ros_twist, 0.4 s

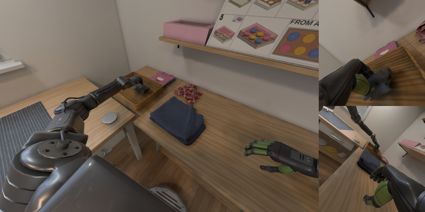R 389 -222 994, 9 29 -95, 27 91 31, 52, tips 15 13 124, 21 80 125, 4 81 126, -12 81 122, -28 82 109. L 637 504 935, 40 6 -91, -90 -15 -41, 9, tips 15 -32 125, 21 -57 127, 2 -54 126, -13 -49 122, -28 -49 109. Base. Head 29 46. Camera 93 39 1432, 61 33 -72, 48 -88 0

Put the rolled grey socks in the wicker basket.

right_twist: {linear: {x: 0.000, y: 0.000, z: 0.000}, angular: {x: 0.00, y: 0.00, z: 0.00}}
right_gripper: {position: 0.052}
right_thumb: {thumb_x: 0.000, thumb_y: 0.000, thumb_z: 0.000}
right_index: {index_x: 0.000, index_y: 0.000, index_z: 0.000}
right_middle: {middle_x: 0.000, middle_y: 0.000, middle_z: 0.000}
right_ring: {ring_x: 0.000, ring_y: 0.000, ring_z: 0.000}
right_little: {little_x: 0.000, little_y: 0.000, little_z: 0.000}
left_twist: {linear: {x: -0.032, y: -0.006, z: -0.023}, angular: {x: 0.00, y: -0.03, z: -0.01}}
left_gripper: {position: 0.000}
left_thumb: {thumb_x: 0.000, thumb_y: 0.000, thumb_z: 0.000}
left_index: {index_x: 0.000, index_y: 0.000, index_z: 0.000}
left_middle: {middle_x: 0.000, middle_y: 0.000, middle_z: 0.000}
left_ring: {ring_x: 0.000, ring_y: 0.000, ring_z: 0.000}
left_little: {little_x: 0.000, little_y: 0.000, little_z: 0.000}
cmd_vel: {linear: {x: 0.000, y: 0.000}, angular: {z: 0.000}}
head: {pan: 0.00, tilt: 0.00}
